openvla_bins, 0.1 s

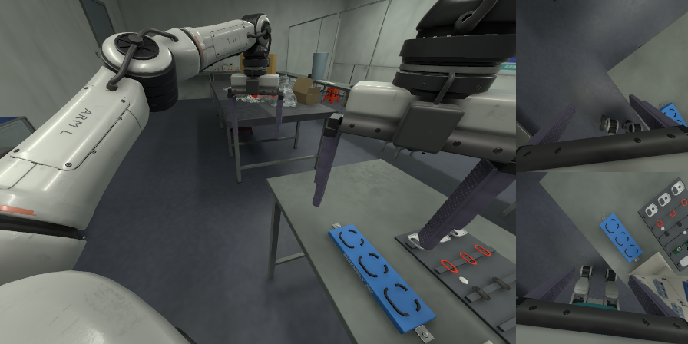R 158 61 248, 0 82 57, 85 30 -44, 128. L -7 -130 565, 0 83 56, 98 12 -17, 128. Base. Camera 1263, 0 -82 -57

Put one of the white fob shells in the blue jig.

128 128 128 128 128 128 255 128 128 128 128 128 128 255 128 128 122
